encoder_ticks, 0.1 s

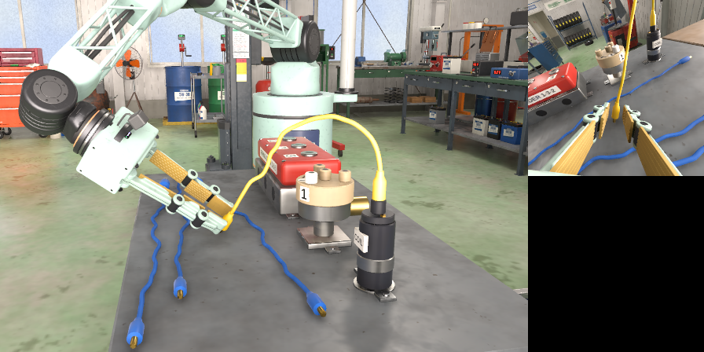R joints 37 75 51 43 90 73, 890 -365 45, 8 80 -60, 84 -37 -39, 34. Torso joints 146. Camera 1737 -433 331, -95 18 -25, 19 98 -1
2472,2898,2626,2539,3070,2878,34,146

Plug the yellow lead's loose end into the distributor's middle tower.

2469,2897,2631,2538,3063,2876,34,146
